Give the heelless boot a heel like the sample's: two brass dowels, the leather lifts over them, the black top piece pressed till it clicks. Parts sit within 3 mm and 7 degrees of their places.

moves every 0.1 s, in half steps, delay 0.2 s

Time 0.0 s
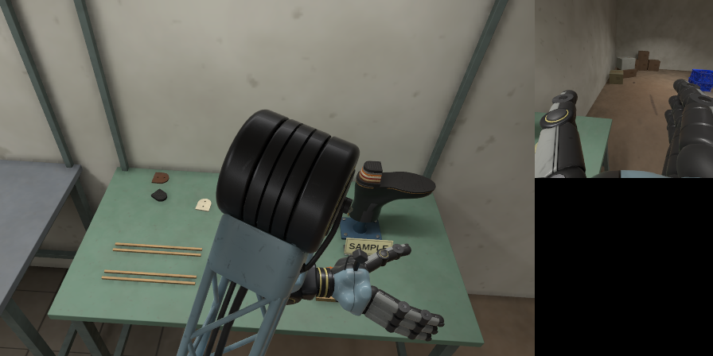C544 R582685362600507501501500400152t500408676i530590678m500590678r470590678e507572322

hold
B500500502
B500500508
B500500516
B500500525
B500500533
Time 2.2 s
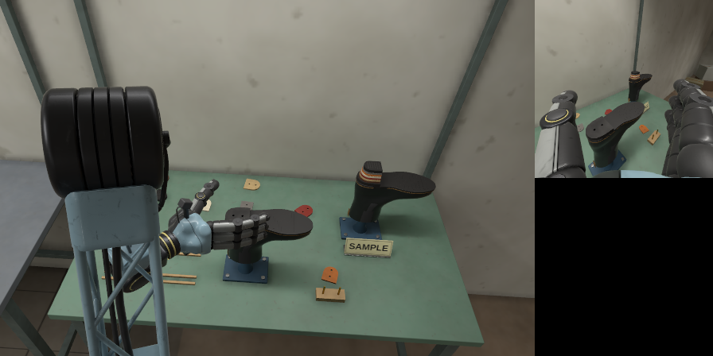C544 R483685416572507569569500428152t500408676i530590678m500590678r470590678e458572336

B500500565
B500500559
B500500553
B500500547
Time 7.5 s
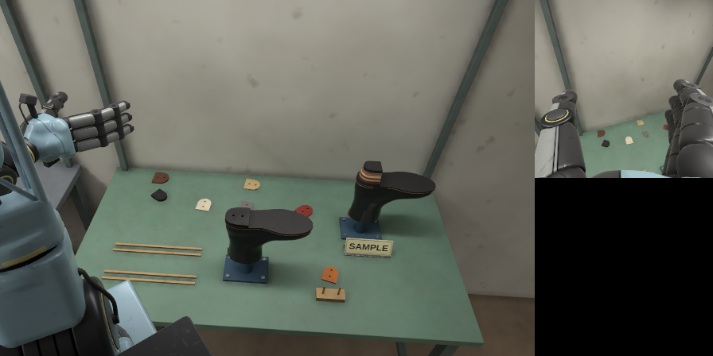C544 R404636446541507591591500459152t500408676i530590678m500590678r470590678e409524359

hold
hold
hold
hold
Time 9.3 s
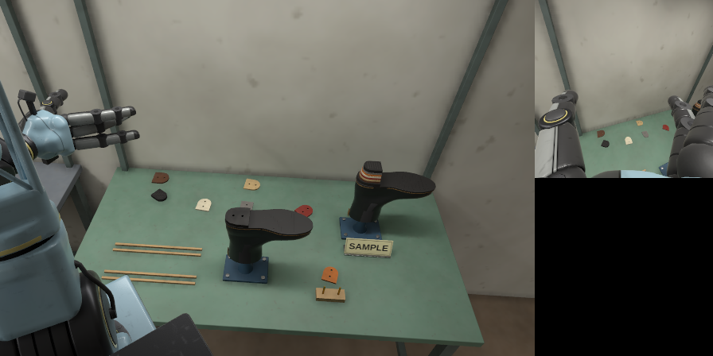C544 R404636446542508590591500457152t500410676i530625657m500587678r470625657e408522361

R542582488476520512500t500509499m500490499
R546590486476520513500t500507500m500490500
R549592481476520513500t500506500m500490500e505524550
R549592479478518513500t500506500m500489500e508528554
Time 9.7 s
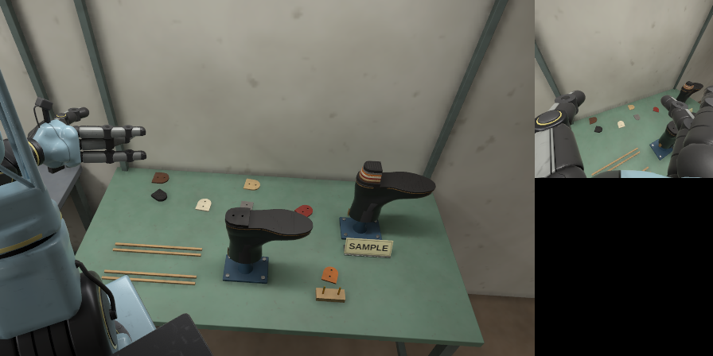C544 R411648444552524582585499447128t500422676i530625657m500574678r470625657e408524365

R551592478480518513500t500507500m500489500e508530554
R552592476480518513500t500508500m500489500e508534556
R550590475482516512500t500508499m500489500e511536557
R551590472484514512500t500509500m500489500e514540560
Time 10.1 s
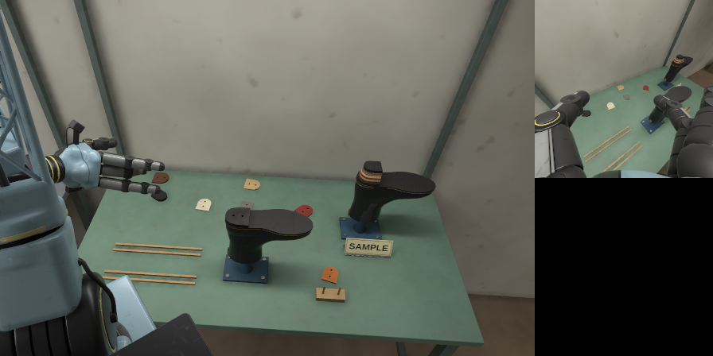C544 R421669439559540570577498436108t500430676i530625657m500561678r470625657e409530377

R553590470486514511500t500509500m500489500e514546562
R554588467488514509500t500509500m500489500e516550564
R554588465490512508500t500509500m500488500e517554566
R553586463490512508500t500509500m500488500e521560565
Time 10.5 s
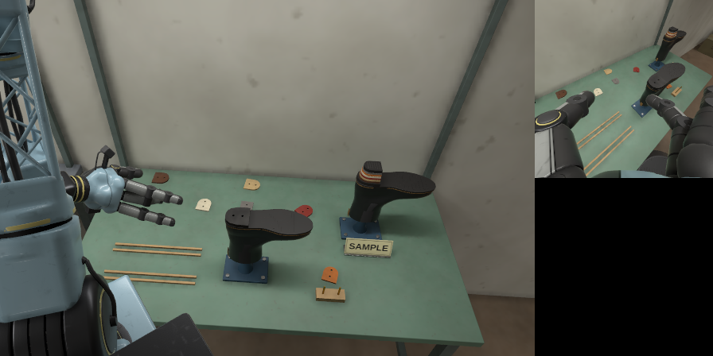C544 R432688433563552558569497428085t500439676i530625657m500548678r470625657e411539390

R555584461492510508500t500509500m500488500e523564567
R555584461494510508500t500510500m500489500e523572567
R556582459493510506500t500511500m500495500e525578566
R558582456495510505500t500512500m500495500e529584565
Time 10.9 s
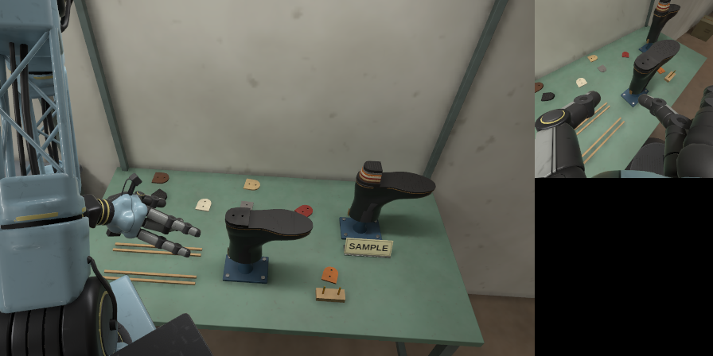C544 R444707425564559549563496423061t500449676i530625657m500533678r470625657e414552405

R557580454497508505500t500512500e535590564
R559580454497508503500t500512500e538596561
R562578455496508501500e541598556
R564576455496508501500t500505498i500497502m500490497r500497502
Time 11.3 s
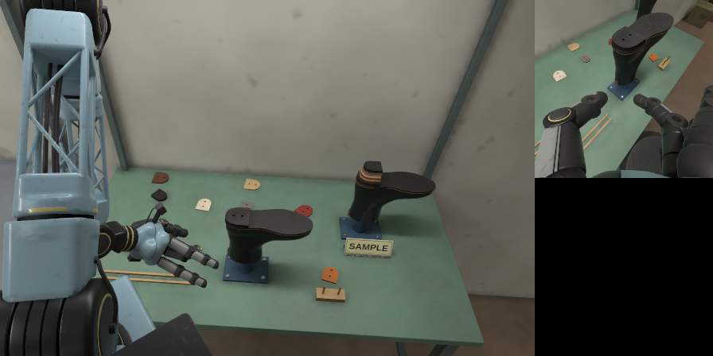C544 R456725416565563543558496419041t500462676i530625657m500526678r470625657e420571419

R564574455498506500500t500502500i500499500m500499500r500499500
R566572455500506500500t500504500i500501499m500502501r500501499e550606538
R568572456500506500500t500506499i500500501m500495499r500500501e556608530
R574570457500506500500t500511496i500496504m500484494r500496504e559602524
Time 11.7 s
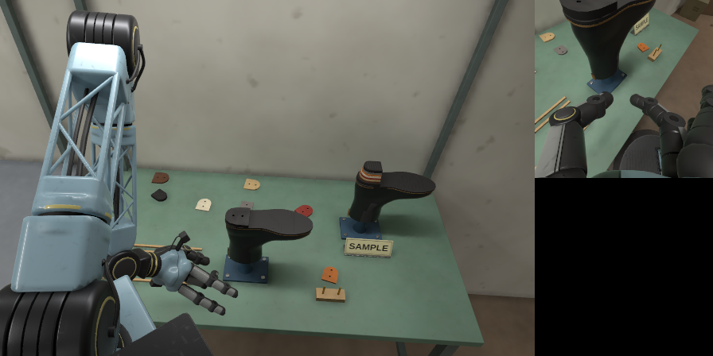C544 R471743405567564538553494415028t500470676i530623658m500521677r470623658e431599432

R577566460500506498500t500501500i500501500m500503500r500501500e557598516
R580562462501504496500i500502498r500502498e560594511
R585556467501504496500t500496502e561582505
R592550473502506498500e563566498
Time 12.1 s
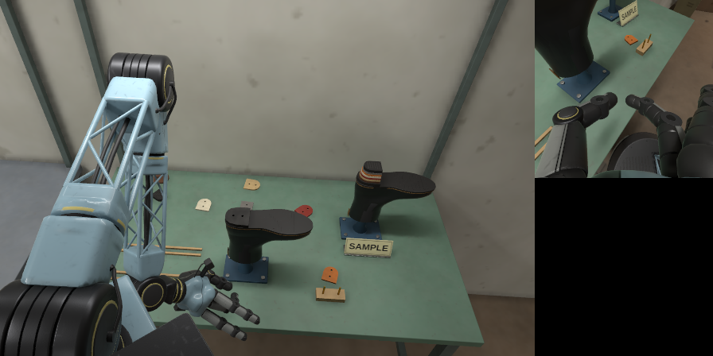C544 R487758397569563535549494413018t500476674i530623659m500517676r470623659e444620436

R597540486501506496500m500501501e568546493
R602530496501504496500
R605514509501504496500
R603502522501504496500e554490486
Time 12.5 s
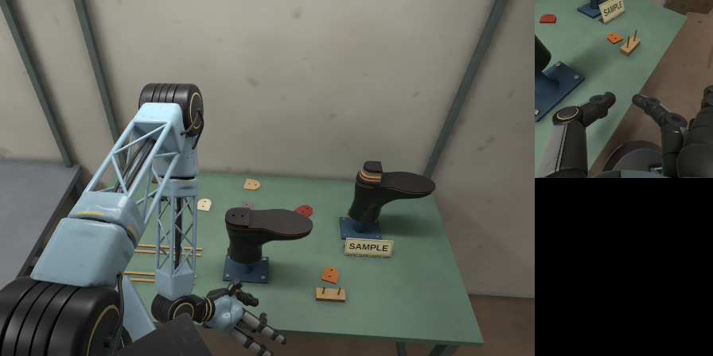C544 R507768392573560533546493411027t500474676i530625657m500525678r470625657e458632435

R600490535501504496500e552472484
R598482544501504496500e544458486
R593476551502504498500e536452486
R588474554500506498500e526446488
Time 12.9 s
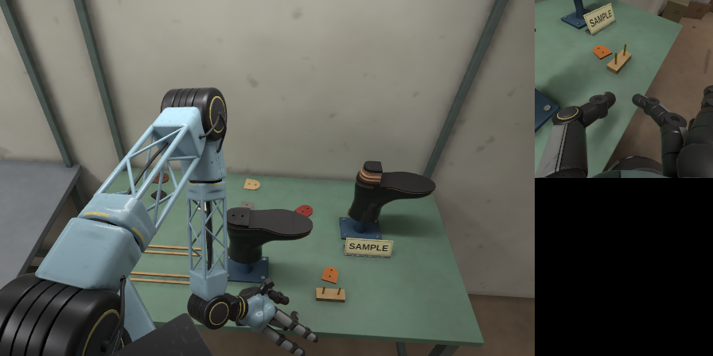C544 R527768397575558532544493410027t500474676i530625657m500524678r470625657e466629433

R575478553498506500500e522452487
R560486546498508502500e512460491
R538500532497510503500e507478494
R521510520497508503500e505494497
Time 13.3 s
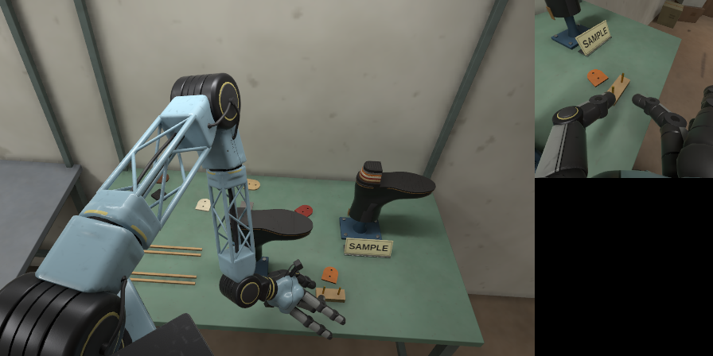C544 R546764408577557530540493409027t500474676i530625657m500524678r470625657e472619430

R508508508498504502500e500498500
Re500498500
hold
hold
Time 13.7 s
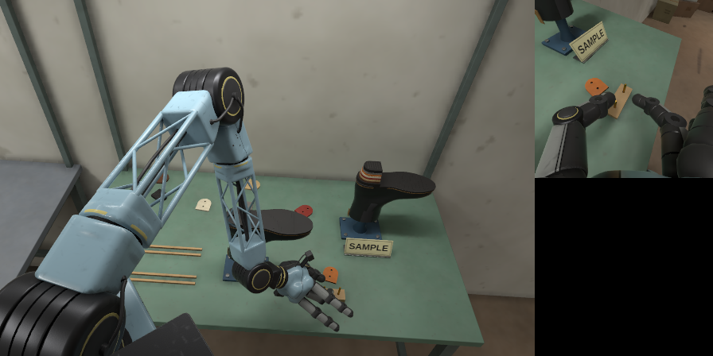C544 R551765412577559524536492407027t500474676i530625657m500524678r470625657e474616429

R500508508t500501500m500498500
R500516516t500504500m500495500
R500528518m500495500
R501538514t500504500m500495500
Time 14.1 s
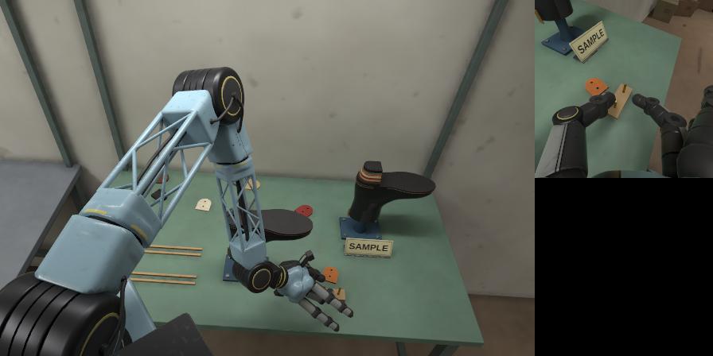C544 R551765413577559524536492407027t500474676i530625657m500524678r470625657e474617429

R500542508t500504500m500495500
R499538504t500504500m500495500
R500526500t500504501m500494500
R500514500t500504501m500494500
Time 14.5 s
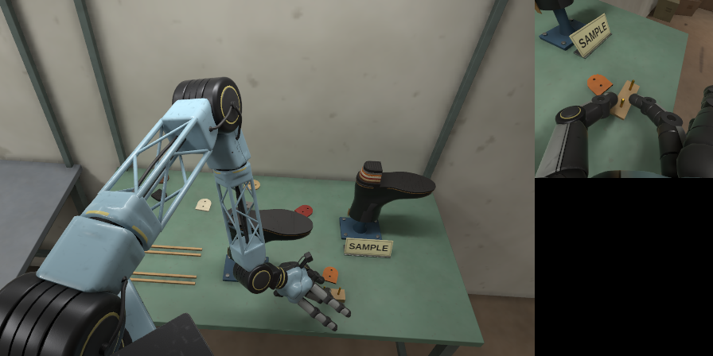C544 R551774416577559524536492407015t500479676i530625657m500517678r470625657e472626431

R500506498t500505500m500494500
Rt500506500m500494500
Rt500506500
Rt500504498i500499501m500493497r500499501
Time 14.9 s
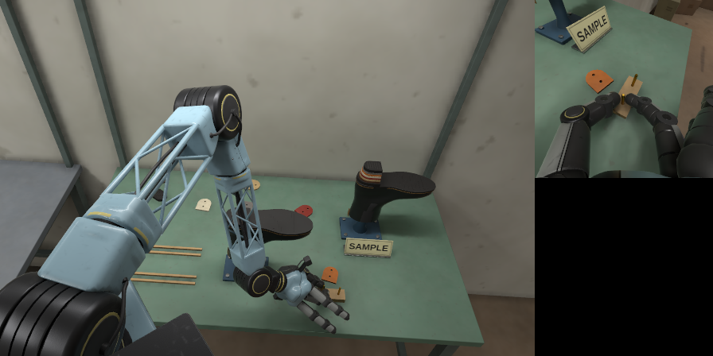C544 R552776416577559524536492407005t500483676i530625657m500511678r470625657e472628431

Rt500509495i500494506m500483491r500494506
Rt500515492i500493506m500474486r500493506
Rt500516492i500492506m500474486r500492506
Rt500517492i500492506r500492506
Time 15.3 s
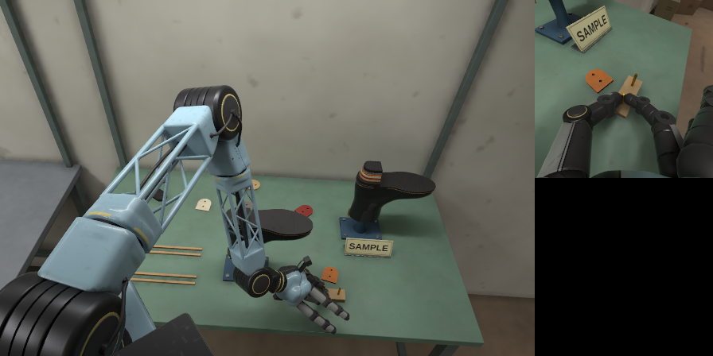C544 R551776416577559524536492407000t500485676i530622660m500509678r470622660e473628431

Rt500516493i500492506r500492506
Ri500492505m500474486r500492505
R500498500i500492505r500492505
R500490500i500492505r500492505e507490496
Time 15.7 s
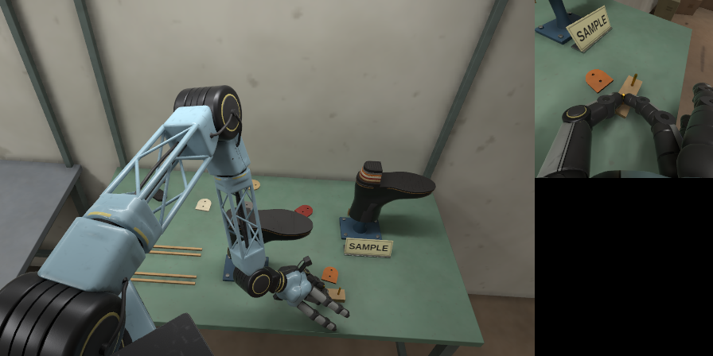C544 R552776416577559524536492407000t500486675i530613666m500509678r470613666e473628431

R500482500i500492505r500492505
R500474500i500492504r500492504
R498468498
R491462486502500498500
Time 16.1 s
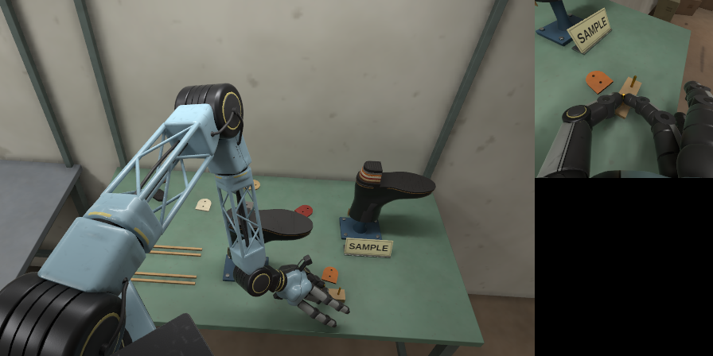C544 R552774416577559524536492407000t500486675i530602673m500509678r470602673e473624430

R481462469i500496501r500496501
R466466448501500496500e490486502
R451470429503500493500e487504505
R441472419504502491500e481518508
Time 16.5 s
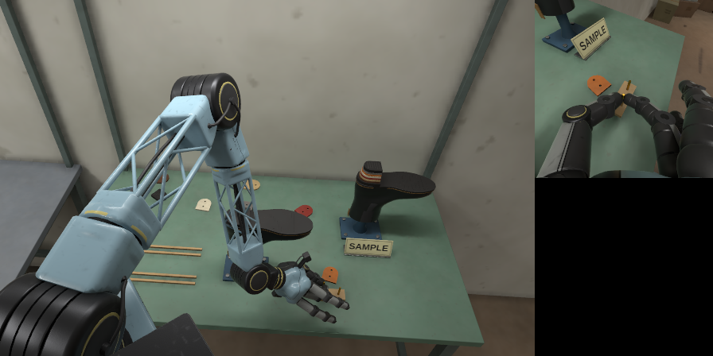C544 R549767413577558525536492407000t500486675i530596675m500509678r470596675e472619430

R435466422504502491500e474518510
R432452435503504493500e463502508
R433440447501504494500e457476510
R434426472501506496500e450444505
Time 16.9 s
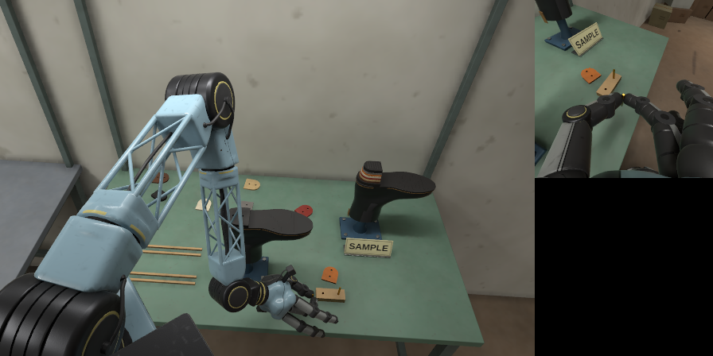C544 R538760398580554525535493406000t500486675i530594676m500509678r470594676e468621431

R441416493501508496500e446418498
R448410516502508498500e444392488
R455410527500508500500e444376478
R461414537500508500500e446372469
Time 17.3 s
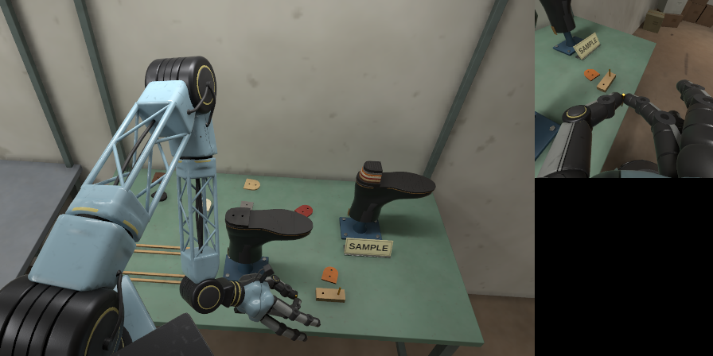C544 R524745391583551523531492405000t500486675i530594676m500509678r470594676e458610432

R463418543498506502500
R464420551498506502500
R464422557500508502500
R463426564500508502500e449390438
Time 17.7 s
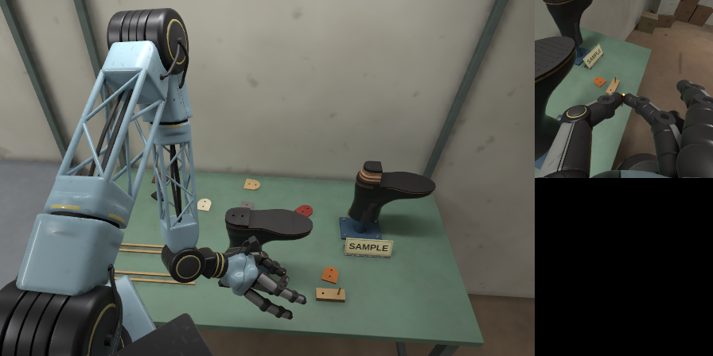C544 R516727397583552519526492404000t500486675i530594676m500509678r470594676e447583425

R461428572498506502500e456400434
R460436579499506504500
R455446582499506504500
R452460589499506504500
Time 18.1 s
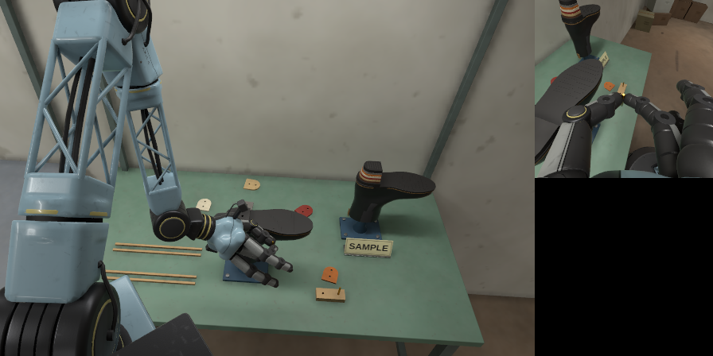C544 R508711411583554514521493403000t500486675i530594676m500509678r470594676e436560412

R451474591499506504500e476476477
R453490584499506504500e487494495
R459508573499504504500
R466520551
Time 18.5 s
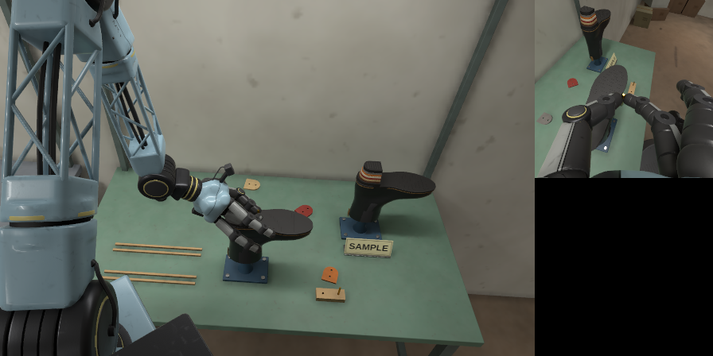C544 R497702429581557510517492402000t500486675i530594676m500509678r470594676e429549404

R479526527500502502500
R490520510
hold
hold
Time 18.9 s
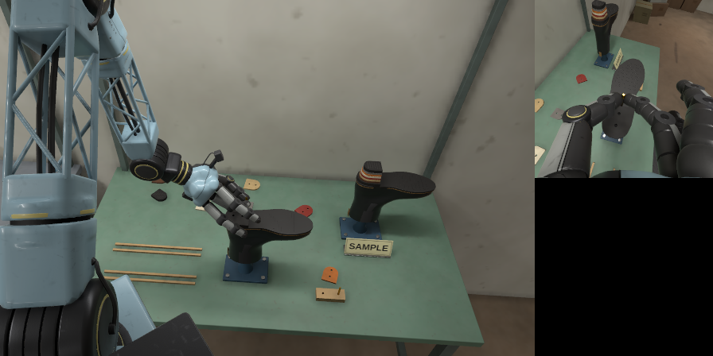C544 R490705440580559507514492401000t500486675i530594676m500509678r470594676e426553407

hold
hold
R498504498
R495508497502500502500
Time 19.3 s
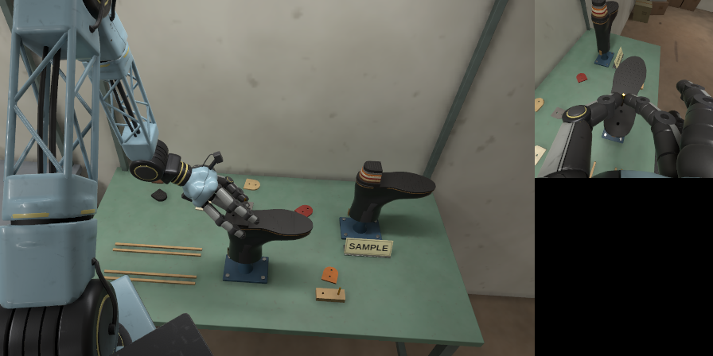C544 R490706440580559507514492401000t500486675i530594676m500509678r470594676e426554408

R493510497
R493508497501500504500
R493508497
R495508497
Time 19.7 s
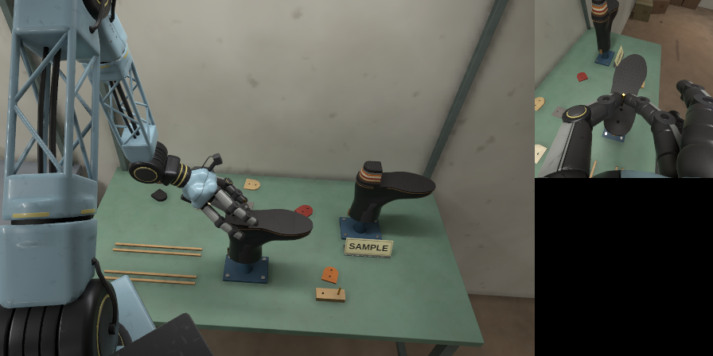C544 R489708440580560508514493401000t500486675i530594676m500509678r470594676e425554408

R498508498
R498508500
hold
R500504500
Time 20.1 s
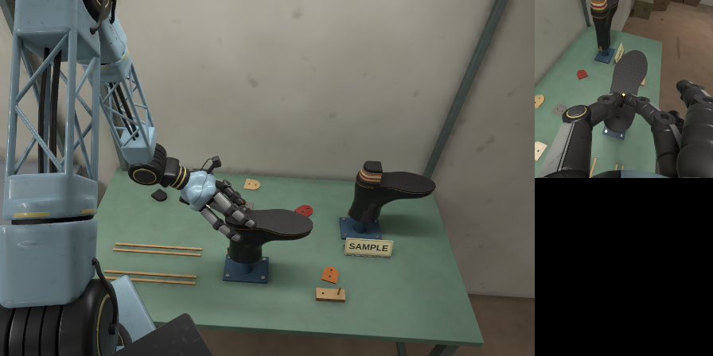C544 R488710440579561508515494401000t500486675i530594676m500509678r470594676e425556409

hold
R500504500
hold
R500504498
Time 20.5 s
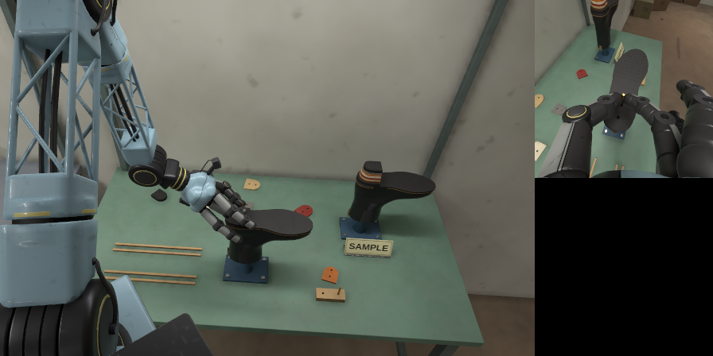C544 R488711440579561508515494401000t500486675i530594676m500509678r470594676e425556410

R500506498
R500510500
R500510500
R500512500
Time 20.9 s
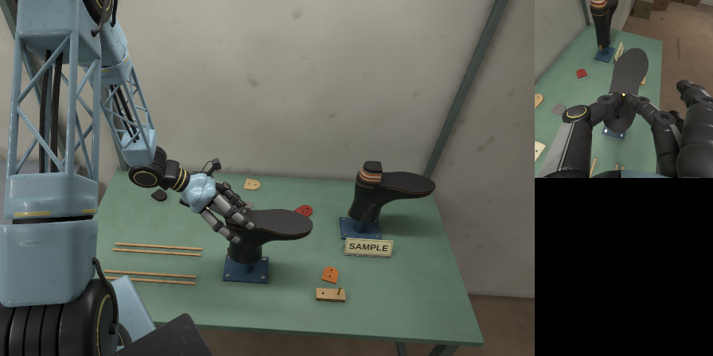C544 R488712439579561508515494401000t500486675i530594676m500509678r470594676e425558411

hold
R500500500
R500500500
hold
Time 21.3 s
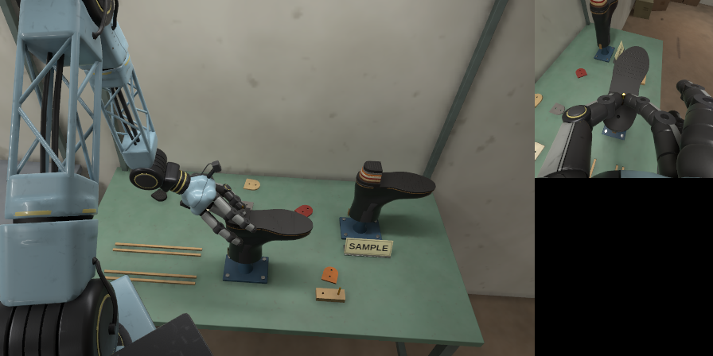C544 R488713440579561508514494401000t500486675i530594676m500509678r470594676e425558411

hold
hold
R500500500
Rt500513494m500477488
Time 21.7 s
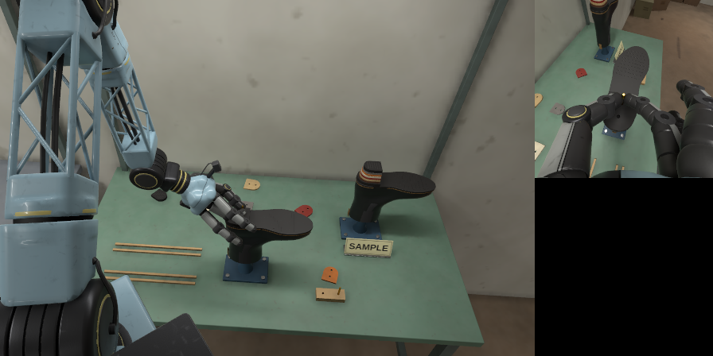C544 R488713440579561508515494401000t500486675i530594676m500508678r470594676e425558411

Rt500506498m500490496
R500498500t500499500m500500501
Rm500501500
R500498500
R500498500t500500499m500500499
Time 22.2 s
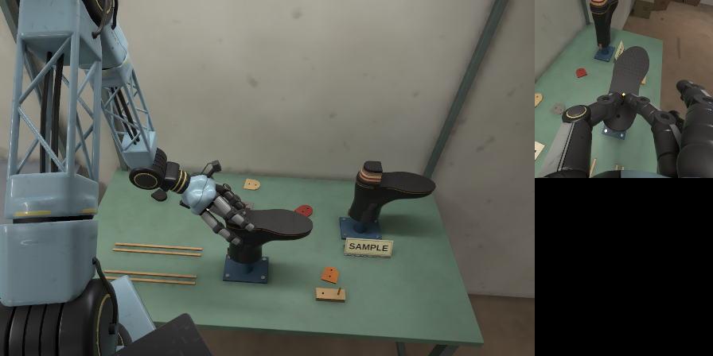C544 R488713440579561508515494401001t500485676i530594676m500510679r470594676e425558411

R500496500t500498499i500504498m500502499r500504498
R500490500t500493500i500510495m500508499r500510495
R500482500t500489500i500515492m500512499r500515492
R503462495i500520488m500510500r500520488
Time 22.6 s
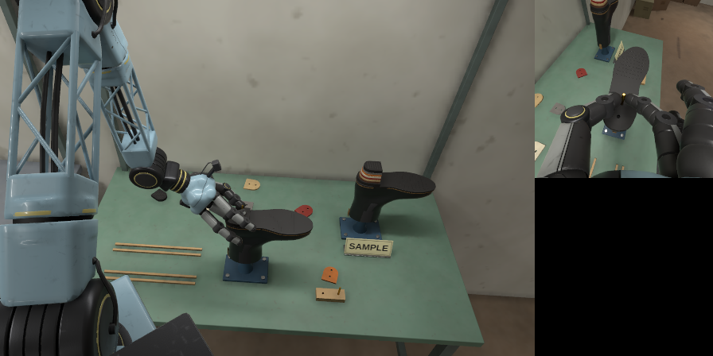C544 R488713440579561508515494401004t500484675i530595676m500511678r470595676e425558411

R508440490500498500500t500496500
R528434471500496502500i500511493r500511493
R553444445499496504500i500508494r500508494
R570466429499498506500i500506495r500506495e549452452
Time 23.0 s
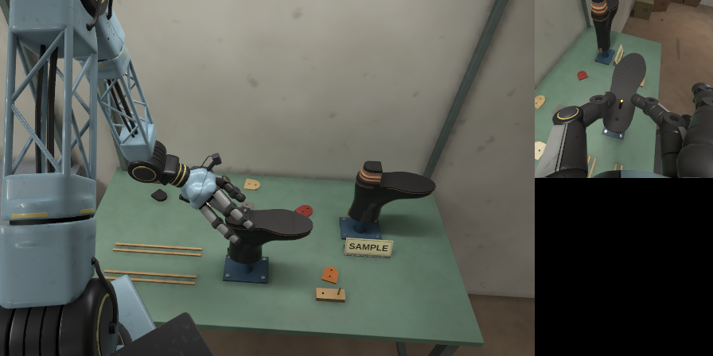C544 R488705439579561508515494401025t500474675i530615664m500522678r470615664e425551405

R577488421499498506500e555470469
R577510421i500504496r500504496e554494492
R575526424498498502500
R572542427498498500500i500505496r500505496
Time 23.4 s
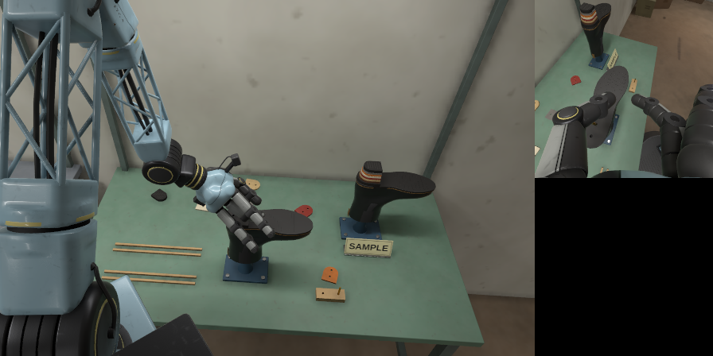C544 R504697423576564510518494402025t500474675i530621660m500523678r470621660e437541395

R572550428i500503497r500503497
R567560434500498498500
R564566438501498496500i500501499r500501499e589572550
R561572441501498496500
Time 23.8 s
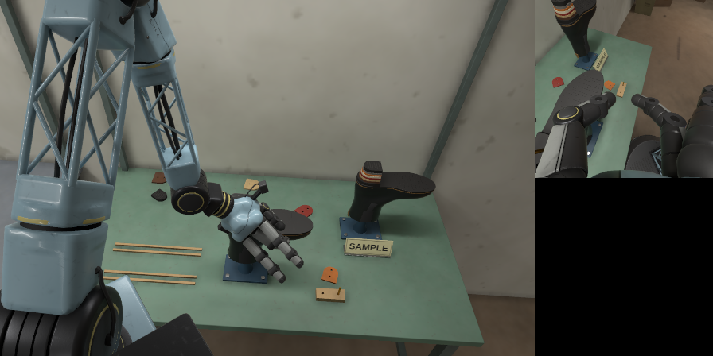C544 R519706408576564511520493402025t500474675i530624658m500523678r470624658e451550403

R561576445501498496500
R560580450501496496500
R559582454501496496500
R561584462501498496500e586610526
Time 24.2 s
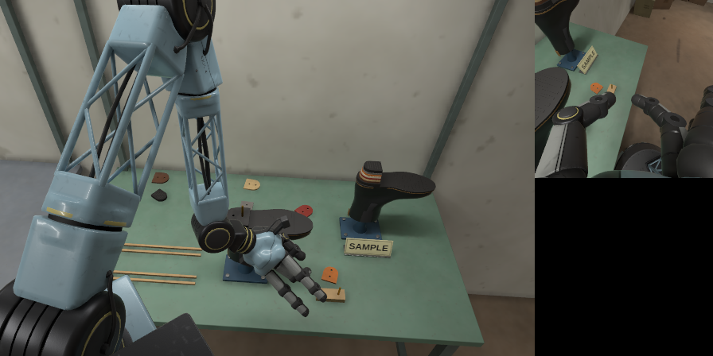C544 R531720397577562512521493402025t500474675i530625657m500523678r470625657e465564411

R560586468501498496500e580610519
R562588482501496496500e569610515
R561588497501494496500e556606512
R558582522501494496500e539588510
